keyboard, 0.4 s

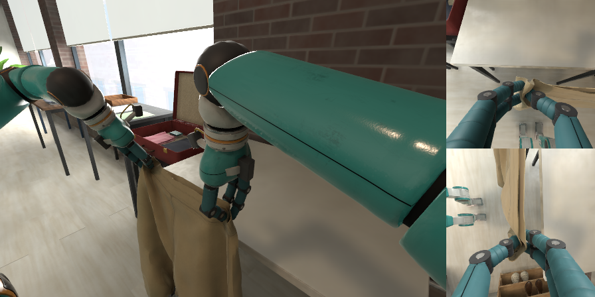R 4 246 311, 0 98 21, 68 -15 71, 0, tips 0 -9 146, 12 4 147, -12 5 148. L -199 247 505, 36 85 38, 72 0 -69, 0, tips 0 13 145, 12 -1 147, -12 -3 146. Base. Camera 552, 0 38 92, 100 0 0

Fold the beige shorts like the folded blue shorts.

R> d8 f21 w8 k2 L> d9 f21 w9 k2 j2
